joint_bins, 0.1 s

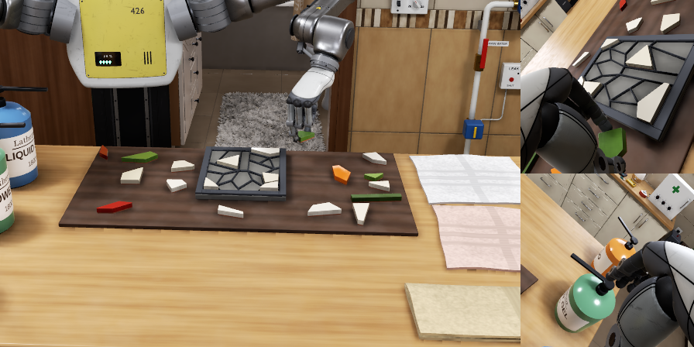R joints 90 69 -45 94 -100 96 -138, 614 -238 322, 0 0 -100, 100 0 0, 104, tips 9 -10 133, 25 112 135, 7 113 135, -11 113 131. L joints 82 102 -86 123 106 -41 -9, 545 403 81, -1 1 -100, -74 67 2, 18, tips 15 -26 134, 16 -73 135, 7 -47 72, -11 -45 64. Torso joints 616. Base. Camera 2103 89 733, -89 13 -43, 13 99 1

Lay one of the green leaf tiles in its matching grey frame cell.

128 128 128 128 128 128 128 255 128 128 128 128 128 128 128 128 128 128 128 128 125 127 127 139 86 123 189 8 128 127 128 128 129 128 128 128 126 128 128 128 128 128 128 128
